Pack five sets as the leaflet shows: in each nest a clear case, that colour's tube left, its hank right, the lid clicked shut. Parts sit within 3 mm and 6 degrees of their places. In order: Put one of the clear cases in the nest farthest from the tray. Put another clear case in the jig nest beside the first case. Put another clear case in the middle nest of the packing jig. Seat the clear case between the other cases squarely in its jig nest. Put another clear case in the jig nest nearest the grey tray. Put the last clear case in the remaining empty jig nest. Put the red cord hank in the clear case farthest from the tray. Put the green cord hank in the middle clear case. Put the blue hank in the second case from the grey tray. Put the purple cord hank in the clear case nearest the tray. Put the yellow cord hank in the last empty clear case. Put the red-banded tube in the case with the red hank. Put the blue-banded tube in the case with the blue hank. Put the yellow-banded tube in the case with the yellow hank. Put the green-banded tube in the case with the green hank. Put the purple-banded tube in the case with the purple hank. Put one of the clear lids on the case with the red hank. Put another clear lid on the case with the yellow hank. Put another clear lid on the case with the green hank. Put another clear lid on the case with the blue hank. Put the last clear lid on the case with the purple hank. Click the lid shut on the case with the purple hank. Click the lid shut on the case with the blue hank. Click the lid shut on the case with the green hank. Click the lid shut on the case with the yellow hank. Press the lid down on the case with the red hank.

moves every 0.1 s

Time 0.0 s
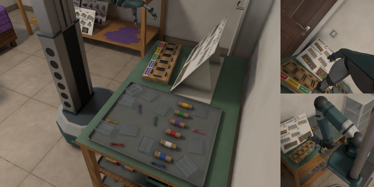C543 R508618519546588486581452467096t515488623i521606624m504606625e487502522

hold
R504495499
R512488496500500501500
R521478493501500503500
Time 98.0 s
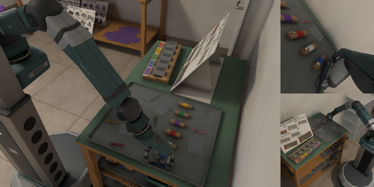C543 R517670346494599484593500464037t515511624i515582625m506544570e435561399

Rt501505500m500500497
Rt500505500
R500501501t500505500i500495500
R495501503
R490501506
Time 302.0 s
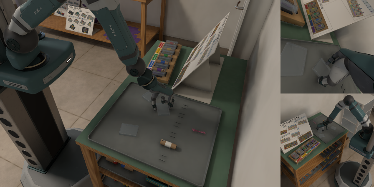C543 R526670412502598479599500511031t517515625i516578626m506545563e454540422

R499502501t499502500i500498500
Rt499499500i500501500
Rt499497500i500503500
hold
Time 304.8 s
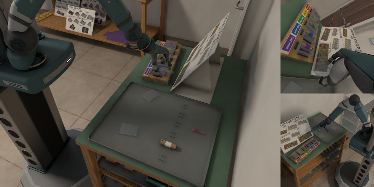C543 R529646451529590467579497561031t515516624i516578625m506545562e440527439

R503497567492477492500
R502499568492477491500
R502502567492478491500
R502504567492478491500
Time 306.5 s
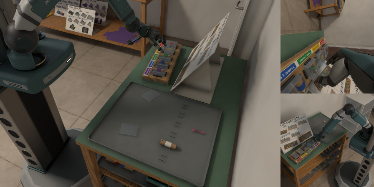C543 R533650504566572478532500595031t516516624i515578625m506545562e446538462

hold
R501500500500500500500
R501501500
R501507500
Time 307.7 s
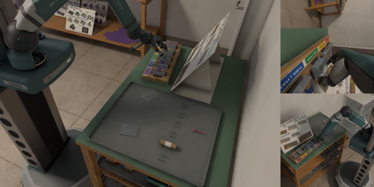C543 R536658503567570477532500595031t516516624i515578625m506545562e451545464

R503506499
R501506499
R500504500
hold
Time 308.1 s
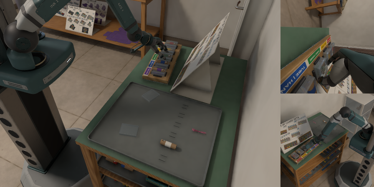C543 R536660503568570477532500595031t516516624i515578625m506545562e452546464

hold
hold
Rt500504500i501496500
Rt500499500i500499500
Rt500498500i500502500
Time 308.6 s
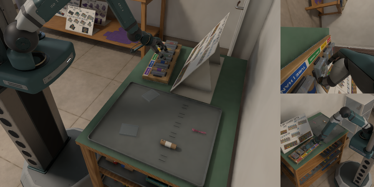C543 R536660503568570477532500595033t516514624i515579625m506545562e452546465

Rt500496500i500504500
hold
Rt500498500i500502500
hold
hold
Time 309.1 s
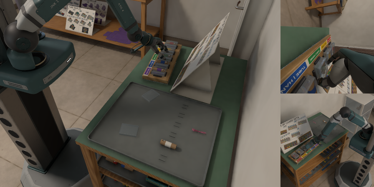C543 R536660503568570477532500595037t516511624i515582625m506545562e452546464

R500494499
R500484499i499501500
R497477489500502501500i500501500m500499503
R491478471501505502500m500498507
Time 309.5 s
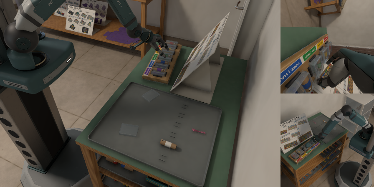C543 R536654500567571476534500594037t516511624i515583625m506544564e450542463

R486483454502509504500t499490500i500509500m500499508
R483488445503512506500i500509500m500499507
R482493441504514507500m500500505
R482497438504516508500
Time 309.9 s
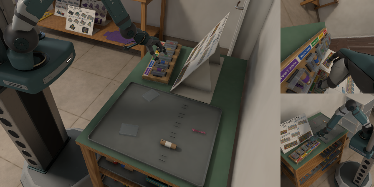C543 R528650479556577469549499587050t515502624i515591625m506543573e444533453

R482501437505517508500
R483503437505517507500m500500501
R483507437504518506500
R483511437504518506500
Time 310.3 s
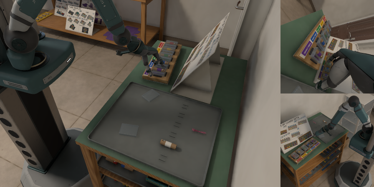C543 R520652454540584463569499573051t515501624i515592625m506543574e441528443

R484515442504517506500
R486518449503515505500
R490518461502511503500
R494514475501507501500
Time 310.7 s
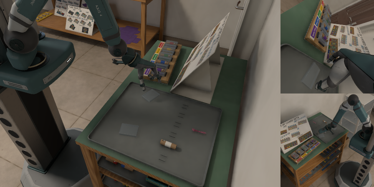C543 R515659436529587461581500559051t515501624i515592625m506543574e443529436

R497509486
R498506493500502500500
R499503496
hold
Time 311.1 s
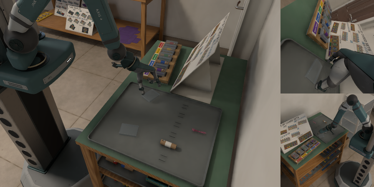C543 R514661434528588460582500557051t515501624i515592625m506543574e445531434

hold
R500500499
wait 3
R499510500
R499520500
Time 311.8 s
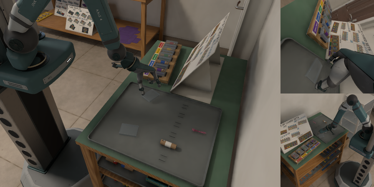C543 R514662434528587460582500557051t515501624i515592625m506543574e446532434

R500524500
R500520500
R500511500
hold
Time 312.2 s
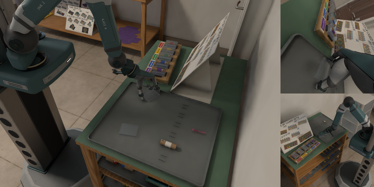C543 R514670434528588460582500557051t515501624i515592625m506543574e452537434

R500501500
Rt500505500i500494500
hold
Rt500506500i500494500
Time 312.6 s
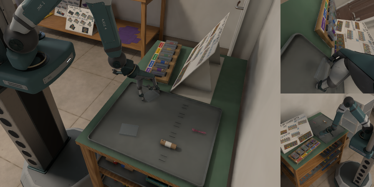C543 R514670433527588460582500557048t514503624i515588625m506543574e452537434

Rt501501500i501498500
Rt501505501i501495501m500500499
Rt501509501i501491501m500500497
R500500500500500501500
R500501500503503502500i501491500m500500497
R501501499505506503500m500500497
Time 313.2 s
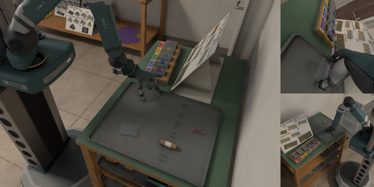C543 R514670434526588461583500556046t514504625i515587626m506543571e452537434

R501501499507508504500
R501501498507509505500t503508500m500500497
R501501498507509505500
R501501497507509504500m500500497
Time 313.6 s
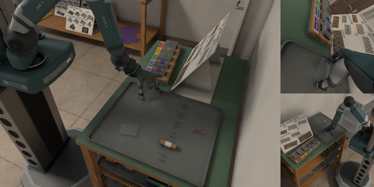C543 R514670434517593467589500546046t514504625i515587625m506543567e451536434

R502501496509511504500
R502501496510514505500m500500497
R501501496511516504500
R501502496512516504500
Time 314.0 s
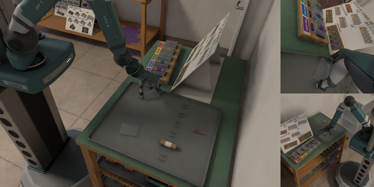C543 R514670434507597478595499530046t514504624i515587625m506543564e451536433

R501502496512516503500i500492500m500501499
R500502496511517503500
R500502495511517502500
R500502495511517501500
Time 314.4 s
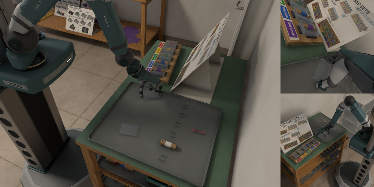C543 R514670434501600493600500508046t515504624i516587625m506544563e451536432

R499502495511517500500
R499502496511517500500
R499502496511517499500
R499502497511516498500
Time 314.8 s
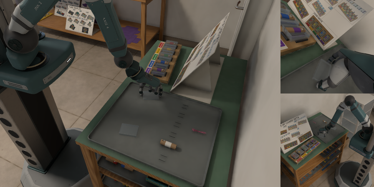C543 R514670433502600509599500485046t513504624i515587625m506544563e451536430

R499502497510514498500
R498503498509512498500t505508501m500501499
R498503498508511497500
R498503498507510497500
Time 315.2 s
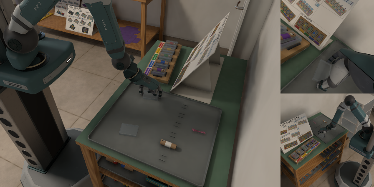C543 R514670433507598520595500468047t513505624i515587625m506545563e451536429

R499503498507510497500
R499503498507509497500t505506500i500494500
R499503498504506498500t501502500i500498500
Rt498499500i500501500
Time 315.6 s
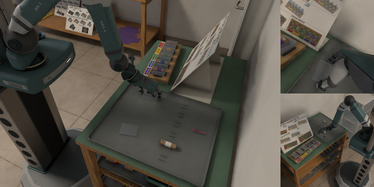C543 R514670433512595527591500458047t514504624i515587625m506545562e452537429

Rt498497500i500503500
hold
hold
hold
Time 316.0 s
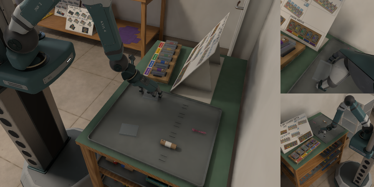C543 R514670433512595527590501457049t514503625i515590625m506545562e452537429

Rt498497500
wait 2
Rt497496499
R500500500500500500500
Rt497495499
hold
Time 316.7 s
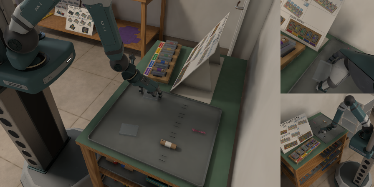C543 R514670433512595528590501457053t512500624i515590625m506545562e452537429

Rt501501500i500502500m500499505
Rt503500500i500505500m500499506
R500501500498498500500i500504500m500500506
R500502500496495501500t502499500m500500506
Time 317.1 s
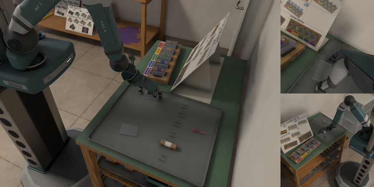C543 R514670432512596527591500458055t514499624i515594625m506544568e452537429

R500502501495493502500m500499505
R500502502494492502500m500499504
R500502501495493501500
R500503501496494501500
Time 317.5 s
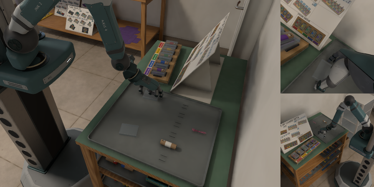C543 R514670433507598521594500467055t518499624i515595625m506543573e452537429

R500503500497496501500t496499500
Rt494499500
hold
Rt494504500i500496500m500500501
Rt496502500i500499500
Rt497506501i501494501m500500499
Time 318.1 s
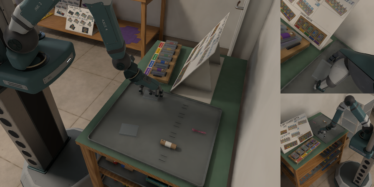C543 R514670433506598519595500470055t519499624i515594625m506543574e452537429

Rt497510501i501490501m500500497
hold
R499499501m500500497
R500495501t497509500m500500497
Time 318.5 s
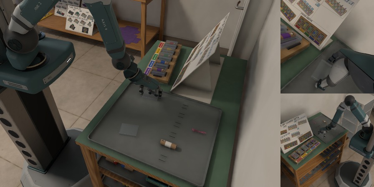C543 R514670433506598519595500470046t516504625i516587626m506543571e451536429

R500487500t498508500i500495500m500500497
R500480500t500506500i500494500m500500497
R500478500t501506500m500500497
R500482500i500493500m500500497
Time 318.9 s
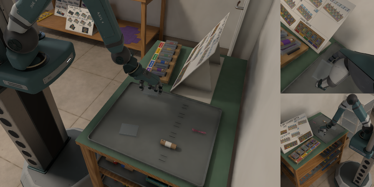C543 R514662433506598519596500470045t516505625i515587626m506543567e446532430

R500489500t501507500m500500497
hold
Rm500501498
hold
R500499501
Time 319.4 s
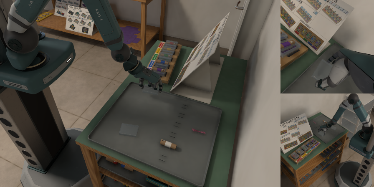C543 R514660433506598519596500470046t516505625i515587626m506544564e444530430

R502492505501500499500
R504482512502499499500
R508476525504499498500
R512474539507500497500
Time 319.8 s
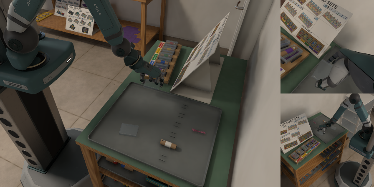C543 R516654438507597521596499471046t516505625i515587626m506544563e440527432

R516478550510501496500
R518484557513502495500
R519492560514502494500
R519498561515503495500
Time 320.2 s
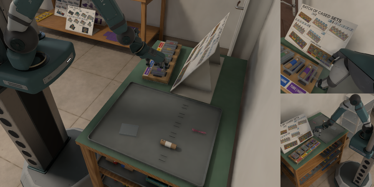C543 R523647460514592536595498469046t516505625i515587626m506544563e440527439

R518504557514502496500
R515509550512501497500
R511511536508501498500
R506510522505500499500
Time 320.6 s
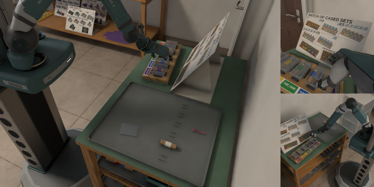C543 R530650480518585550594500466046t516505625i515587626m506544563e446533447

R503506512
R501503506
R500502503
hold
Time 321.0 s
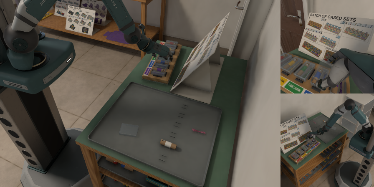C543 R530652483519583552594500467046t516505625i515587626m506544563e448535449

hold
R500500500
hold
R500500500500500500500
R500500500
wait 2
R500506500t502507500m500501499
R500514501
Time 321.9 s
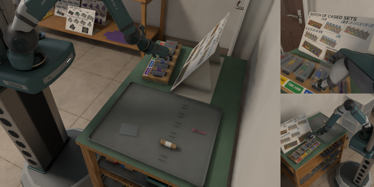C543 R530653483518583552594500467046t517505625i515587626m506545563e448536449

R500517502
R501515503501500500500
R501510504
R501508504
